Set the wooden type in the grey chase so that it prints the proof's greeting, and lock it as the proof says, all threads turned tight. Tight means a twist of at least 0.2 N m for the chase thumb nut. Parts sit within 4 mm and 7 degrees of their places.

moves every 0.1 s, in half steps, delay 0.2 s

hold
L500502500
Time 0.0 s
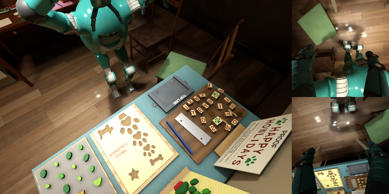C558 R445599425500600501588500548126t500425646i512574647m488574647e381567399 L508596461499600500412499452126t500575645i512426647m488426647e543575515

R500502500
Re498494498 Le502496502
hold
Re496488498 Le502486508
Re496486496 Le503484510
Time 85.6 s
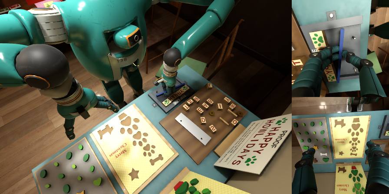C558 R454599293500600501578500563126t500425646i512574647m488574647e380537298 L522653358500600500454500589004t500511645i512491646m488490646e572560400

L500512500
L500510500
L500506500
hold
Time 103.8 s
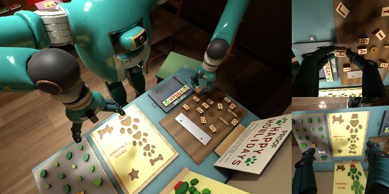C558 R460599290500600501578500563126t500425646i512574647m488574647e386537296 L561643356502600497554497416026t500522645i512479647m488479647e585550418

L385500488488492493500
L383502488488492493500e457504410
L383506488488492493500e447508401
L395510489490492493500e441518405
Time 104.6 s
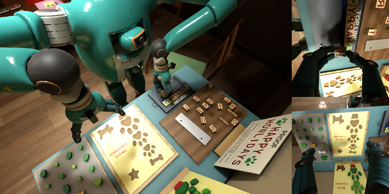C558 R460599290500600501578500563126t500425646i512574647m488574647e386537296 L516643351515597482561476424026t500522645i512479647m488479647e569552386

L502508500
L502504500
hold
hold
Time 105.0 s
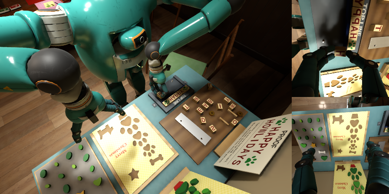C558 R460599290500600501578500563126t500425646i512574647m488574647e386537296 L513646350516597481561475425026t500522645i512479647m488479647e566555383

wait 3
L502506500
L504514502
L504522502
L502524500
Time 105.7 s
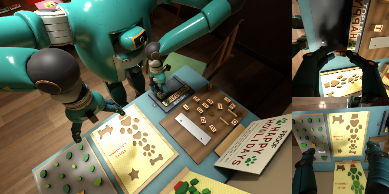C558 R460599290500600500578500563126t500425646i512574647m488574647e386537296 L514647350516597481561475425026t500522645i512479647m488479647e567556383

L500522500
L498518500
L498512496
L498506494
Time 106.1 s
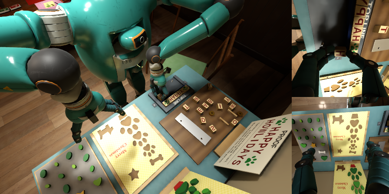C558 R460599290500600501578500563126t500425646i512574647m488574647e386537296 L514652350516597481561475425026t500522645i512479647m488479647e566560382

L498504496
L498504500
hold
hold
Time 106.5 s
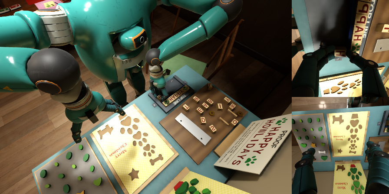C558 R460599290500600500578500563126t500425646i512574647m488574647e386537296 L514653350516597481561475425026t500522645i512479647m488479647e566561382

L504494496498500498500t500496499i500503499m500504499
L507490490t500499500i500501500m500501500e498484502
L509492489t500501500i500499500m500499500e500486502
L509498489t500502500i500498500m500498500
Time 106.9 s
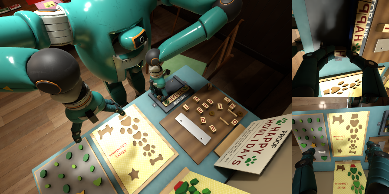C558 R460599290500600501578500563126t500425646i512574647m488574647e386537296 L514653349516597480561474425026t500522645i512479647m488479647e566561382

L506504494t500504500i500497500m500497500
L506500494t500505500i500496500m500497500
L502494498t500505500i500496500m500496500
L500488500i500497499m500497499
